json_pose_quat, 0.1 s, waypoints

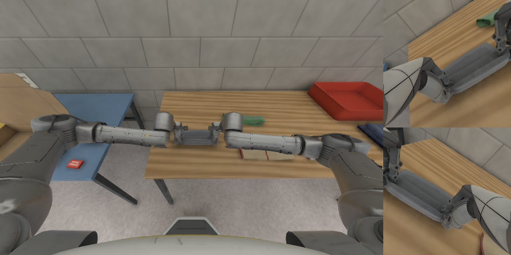R 566 -120 50, -16 13 -98, 99 5 -16, 3, tips 16 38 135, 27 55 136, 8 59 135, -11 52 132. L 569 65 49, -16 -13 -98, -99 6 16, 4, tips 16 -37 134, 25 -55 136, 6 -60 134, -11 -53 130. Base. Head 0 49. Camera 134 0 644, 66 0 -75, 0 -100 0
{"right": {"position": [0.566, -0.120, 0.050], "rotation": [0.105, -0.691, -0.716, 0.008], "gripper": 0.003, "thumb": [0.016, 0.038, 0.135], "index": [0.027, 0.055, 0.136], "middle": [0.008, 0.059, 0.135], "ring": [-0.011, 0.052, 0.132]}, "left": {"position": [0.569, 0.065, 0.049], "rotation": [0.105, 0.685, -0.721, -0.008], "gripper": 0.004, "thumb": [0.016, -0.037, 0.134], "index": [0.025, -0.055, 0.136], "middle": [0.006, -0.060, 0.134], "ring": [-0.011, -0.053, 0.130]}, "base": [0.000, 0.000, 0.000], "head": [0.001, 0.848]}

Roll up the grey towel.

{"right": {"position": [0.571, -0.121, 0.060], "rotation": [0.164, -0.676, -0.715, 0.072], "gripper": 0.000, "thumb": [0.021, 0.077, 0.117], "index": [0.019, 0.033, 0.126], "middle": [0.006, 0.048, 0.130], "ring": [-0.012, 0.051, 0.131]}, "left": {"position": [0.574, 0.067, 0.058], "rotation": [0.165, 0.673, -0.717, -0.072], "gripper": 0.001, "thumb": [0.021, -0.074, 0.117], "index": [0.020, -0.034, 0.125], "middle": [0.006, -0.051, 0.130], "ring": [-0.011, -0.050, 0.129]}, "head": [-0.014, 0.844]}
